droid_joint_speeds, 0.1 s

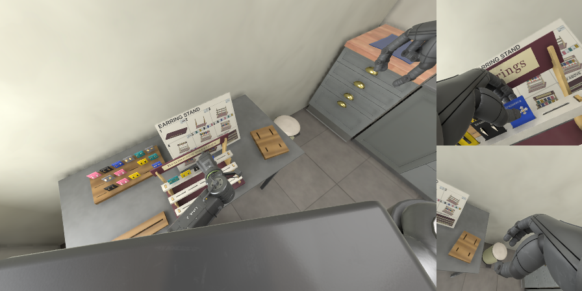R joints 75 105 -42 126 98 -81 26, 359 -401 1370, 0 0 -100, 100 0 0, 36, tips 13 15 104, 20 63 105, 5 63 105, -9 34 56, -18 32 50. L joints -3 0 -52 98 -61 -73 89, 419 -17 963, 47 -4 -88, -80 -44 -41, 12, tips 12 -27 105, 19 -52 105, 6 -51 105, -8 -35 49, -18 -34 44. Torso joints 921. Base. Camera 118 -13 1575, 51 -7 -86, -14 -99 0

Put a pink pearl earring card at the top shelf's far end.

[0.00, 0.02, -0.02, 0.00, 0.00, 0.02, -0.01, 0.55, 0.000, 0.000, 0.000, 0.000, 0.000, 0.000, 0.000, 0.000, 0.000, 0.000, 0.000, 0.000, 0.000, 0.000, 0.000, -0.09, -0.08, 0.02, -0.01, -0.34, 0.06, -0.03, 0.76, 0.000, 0.000, 0.000, 0.010, 0.000, -0.001, 0.000, 0.000, 0.000, 0.000, -0.005, 0.011, 0.000, 0.005, 0.016, 0.002, 0.000, 0.000, 0.00]
